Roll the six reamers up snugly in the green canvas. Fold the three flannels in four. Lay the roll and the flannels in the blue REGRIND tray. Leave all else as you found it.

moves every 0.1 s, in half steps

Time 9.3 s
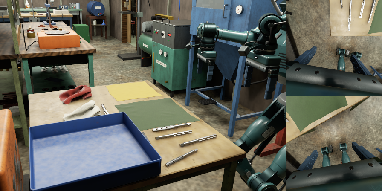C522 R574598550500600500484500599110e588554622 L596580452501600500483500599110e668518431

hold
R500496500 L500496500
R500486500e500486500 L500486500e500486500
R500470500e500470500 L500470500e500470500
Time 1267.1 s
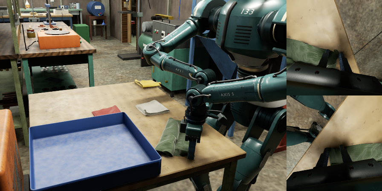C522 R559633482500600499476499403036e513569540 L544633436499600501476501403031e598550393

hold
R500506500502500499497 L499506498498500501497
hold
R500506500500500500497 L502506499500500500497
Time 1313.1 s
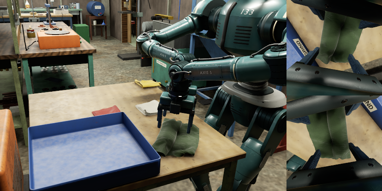C522 R533617476495600492403497524095e505559548 L529617452499600509597503475096e583542400

R490504503498500492500 L488502504499500494500
hold
hold
R500500500
hold
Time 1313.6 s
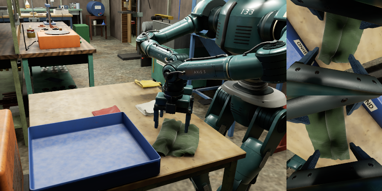C522 R532617476498600492403500524096e505559550 L527618453502600509597500475096e581542401

R500500500500500500494 L500500500500500500494
R498502501 L498502501
R496504502500500500494 L496504500499500498494
R492508502500500500494 L492510502499500498494
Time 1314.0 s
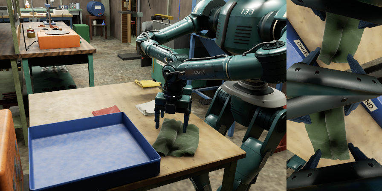C522 R532618476498600492403500524087e505559550 L527618453502600508597500475087e580543402

R490512503 L488514504500500500494
R488514504 L485516505500500500495
R486516503 L485514505
R486518503 L488518504
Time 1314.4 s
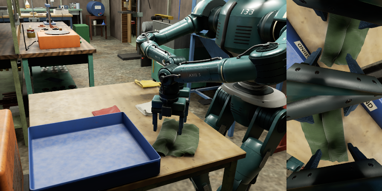C522 R530620477498600492403500524084e505560551 L524621453503600508597500475079e578544404

R492522502 L492522502
R496526502 L496528500
R498530501 L497530499
R500532500 L498532501
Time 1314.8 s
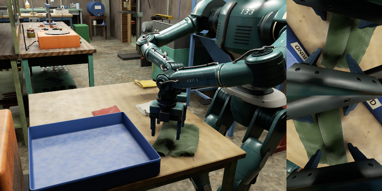C522 R528626477498600492403500524084e506562552 L523627454503600508597499475079e577548406

R502530499 L501530502
R500522500 L500522500
R500514500 L500512500
L500506500
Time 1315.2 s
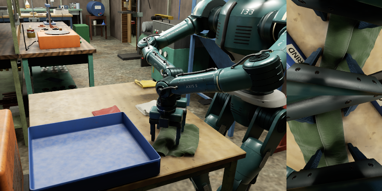C522 R528631477498600492403500524084e507565552 L523631454503600508597500475079e576550407

hold
hold
hold
hold
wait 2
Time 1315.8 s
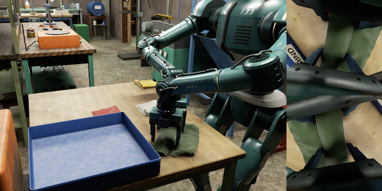C522 R528631477498600492403500524084e507565552 L523632454502600508597500475079e576551407

R498500501499500503497 L498500501500498500497
hold
R496500502500500500500 L496500502500500500500
R496500500501500497497 L496500500500500500497
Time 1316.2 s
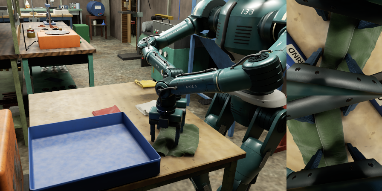C522 R527631477497600491403500524078e507565552 L522632454502600508597500476073e576551407

R496500500 L496500500
R496500500500500500497 L496500502500500500497
R494500501 L496498502
R495500503500500500497 L495498503500500500497
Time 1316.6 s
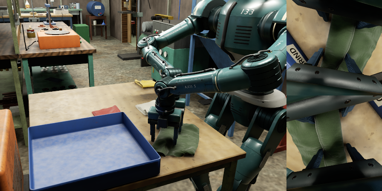C522 R526631477498600491403500524072e507564553 L522632454503600508597499476067e576551408

R495500503 L495500503
R494500501501500502497 L495500503500500500497
R494500501 L494500501
R496500502500500500497 L494500501500500500497
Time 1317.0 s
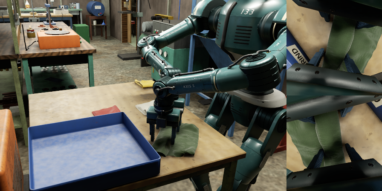C522 R525631478497600492403499524067e507564553 L520632454503600508597499476062e575551409

R495502503
R496502502500500500497 L496500502500500500497
R496500500 L494500501
R494500501500500500497 L494500501501500502497
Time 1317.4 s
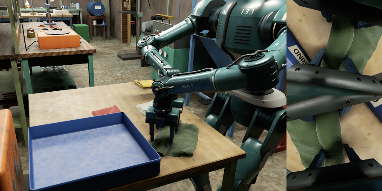C522 R525631478498600492403500524061e507564553 L519632455503600508597499476057e574551409

R494500501 L494500501
R495500503498500501497 L496498500500500500497
R494500501 L495498503
R494502501500500500497 L495500503500500500497
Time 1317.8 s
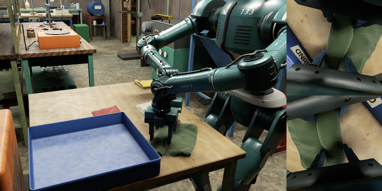C522 R523631478498600491403500524056e506564554 L518632455502600508597500476052e574551410

R494502501 L495500503
R495500503501500502497 L496500500500500500497
R495500503e496492500 L494500501
R494502501500500500497 L494500501500500500497
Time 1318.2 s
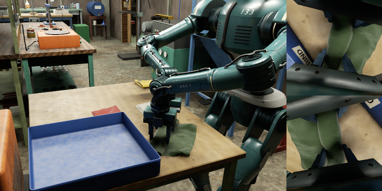C522 R522631478497600491403500524052e506563554 L517632455503600508597500476048e573551411

hold
R496500502500500500497 L498500501500500500497
L498500501
R500502500501500502497
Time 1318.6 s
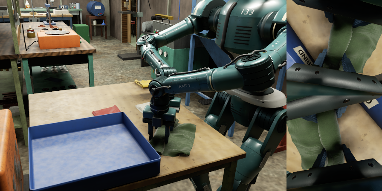C522 R522631479498600491403500524048e506563555 L517632455503600508597500476046e573551411

R500502500 L500500500500498500497
R500502500500500500497
L500500500500500500497
R500502500500500500497
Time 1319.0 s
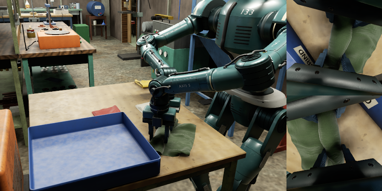C522 R522631479497600491403500525047e506563555 L517632455503600508597500476044e573551411

L500500500500500500497
hold
L500500500500500500497
hold
